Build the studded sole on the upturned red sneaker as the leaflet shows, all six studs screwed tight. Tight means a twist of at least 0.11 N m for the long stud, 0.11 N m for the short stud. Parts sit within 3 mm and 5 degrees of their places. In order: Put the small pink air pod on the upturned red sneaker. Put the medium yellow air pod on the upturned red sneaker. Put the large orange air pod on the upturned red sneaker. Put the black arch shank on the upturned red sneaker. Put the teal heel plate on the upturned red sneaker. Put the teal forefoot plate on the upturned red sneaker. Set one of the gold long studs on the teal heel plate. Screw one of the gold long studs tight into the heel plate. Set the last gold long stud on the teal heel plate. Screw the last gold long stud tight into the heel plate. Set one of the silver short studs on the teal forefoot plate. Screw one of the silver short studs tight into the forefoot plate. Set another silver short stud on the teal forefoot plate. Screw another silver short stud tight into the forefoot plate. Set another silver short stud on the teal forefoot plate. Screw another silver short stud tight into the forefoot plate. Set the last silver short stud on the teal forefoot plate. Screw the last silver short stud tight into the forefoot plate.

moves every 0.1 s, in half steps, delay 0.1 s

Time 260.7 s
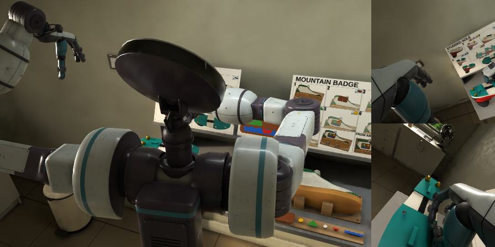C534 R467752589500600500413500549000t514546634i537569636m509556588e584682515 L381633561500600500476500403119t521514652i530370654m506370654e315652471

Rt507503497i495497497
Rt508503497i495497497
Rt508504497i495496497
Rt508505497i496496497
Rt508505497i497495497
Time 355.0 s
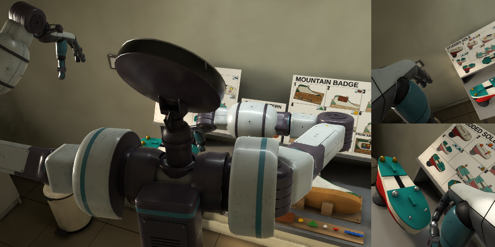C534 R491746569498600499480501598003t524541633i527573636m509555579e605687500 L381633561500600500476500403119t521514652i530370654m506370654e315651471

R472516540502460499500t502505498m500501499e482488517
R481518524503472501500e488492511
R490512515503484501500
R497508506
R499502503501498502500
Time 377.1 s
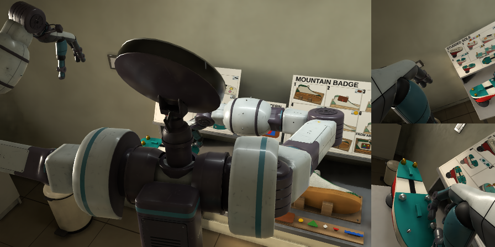C534 R484752579500600499452501588000t511544634i539570636m509556592e600686504 L381633561500600500476500403119t521514652i530370654m506370654e315651471

Rt506508498i495492497
Rt507505499i496495498
hold
Rt508504498i496496497
Rt508504498i495496497
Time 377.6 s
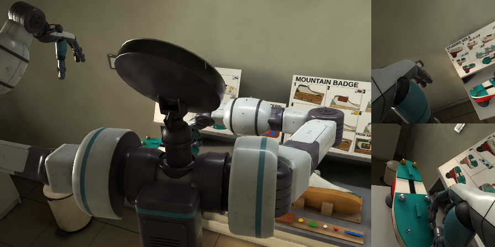C534 R484752579500600499452501588000t513546634i537568636m509556592e600686504 L381633561500600500476500403119t521514652i530370654m506370654e315651471

Rt509504497i495496497
Rt509505496i495495496
Rt509505496i495495496
Rt508506496
Rt507507497i498494497
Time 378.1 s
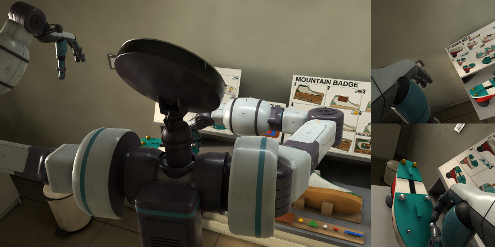C534 R484752579500600499452501588002t521542634i529572636m509556592e600686504 L381633561500600500476500403119t521514652i530370654m506370654e315651471

Rt504500499i499500499
Rt503497499i499502499
Rt502496499i499504499
Rt498497500i502503500
Rt492500500i507500500
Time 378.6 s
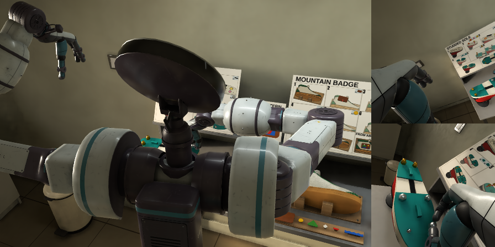C534 R484752579500600499452501588007t525539633i526575635m509556592e600686504 L381633561500600500476500403119t521514652i530370654m506370654e315651471

Rt488504500i511496500
Rt488507500i510494500
Rt494507500i505494500
Rt500507499i499493498
Rt505507499i495492498
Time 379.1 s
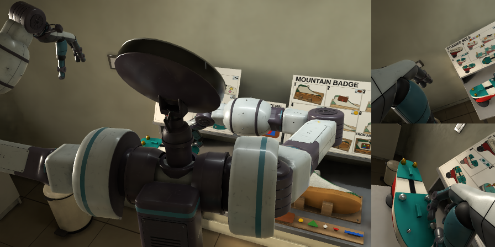C534 R484752579500600499452501588000t511545633i539570636m509556592e600686504 L381633561500600500476500403119t521514652i530370654m506370654e315651471

Rt506507498i495493497
Rt507505499i496495498
Rt507504498i496496497
Rt508504498
Rt509504497i496496496
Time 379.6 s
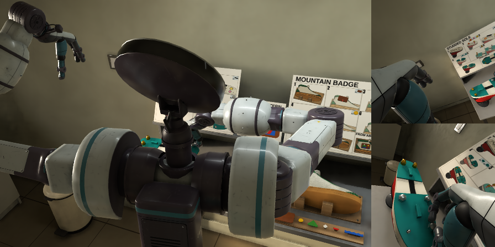C534 R484752579500600499452501588000t514545635i535569637m509556592e600686504 L381633561500600500476500403119t521514652i530370654m506370654e315651471

R500504500t509505496i495495496
Rt509505496i495495496
Rt508506497i495495497
Rt508507497
hold
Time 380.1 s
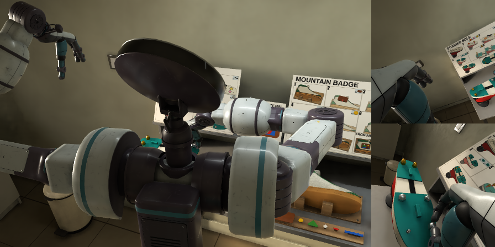C534 R484752579500600499452501588002t521542634i528572636m509556592e600686504 L381633561500600500476500403119t521514652i530370654m506370654e315651471

Rt504499499i500501499
Rt503496499i500504499
Rt501497499i501504499
Rt494498500i505502500
Rt489502500i510497500
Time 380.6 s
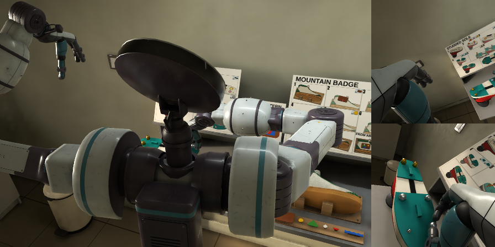C534 R484752579500600499452501588007t525538633i527576635m509556592e600687504 L381633561500600500476500403119t521514652i530370654m506370654e315651471

Rt487506500i511494500
Rt491507500i506494500
Rt498507499i501494499
Rt504507498i497493498
Rt506507498i495493497
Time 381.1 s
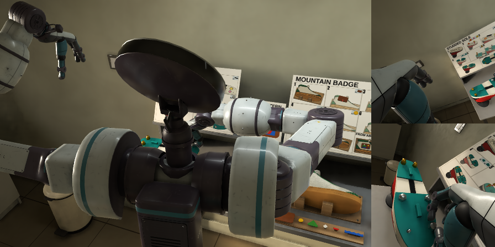C534 R484752579500600499452501588000t512546633i538568635m509556592e600686504 L381633561500600500476500403119t521514652i530370654m506370654e315651471

Rt506505499i496495498
Rt507504499
Rt508504498i496495497
Rt508504498i495496497
Rt509504497i494496497
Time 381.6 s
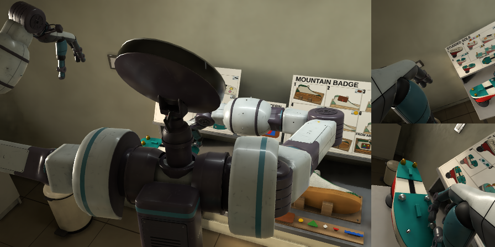C534 R484752579500600499452501588000t514545634i535569637m509556592e600686504 L381633561500600500476500403119t521514652i530370654m506370654e315651471

Rt509505496i495495496
Rt509506496i496495496
Rt508506496
Rt508507497i499494497
Rt504500499i499500499
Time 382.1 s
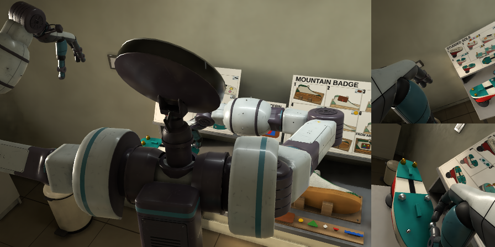C534 R484752579500600499452501588003t522541634i528572636m509556592e600686504 L381633561500600500476500403119t521514652i530370654m506370654e315651471

Rt503497499i499503499
Rt501497499i499504499
Rt497497499i503503499
Rt491501500i508499500
Rt487505500i511495500
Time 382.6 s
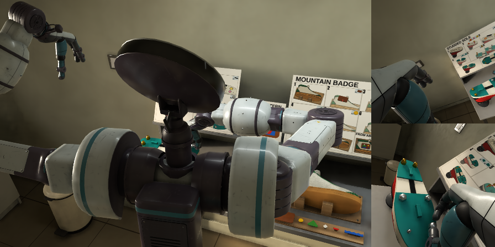C534 R484752579500600499452501588008t523538633i529576635m509556592e600686504 L381633561500600500476500403119t521514652i530370654m506370654e315651471

Rt489507500i509494500
Rt495507500i504494500
Rt502507499i499493499
Rt506507499i495492498
Rt507505499
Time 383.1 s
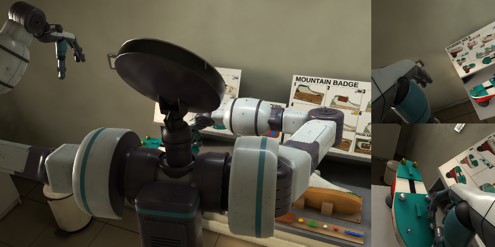C534 R484752579500600499452501588000t512547633i538567635m509556592e600686504 L381633561500600500476500403119t521514652i530370654m506370654e315651471

hold
Rt507504498i496496497
Rt508504497i495496496
Rt509504497i495496496
Rt509505496i495496496
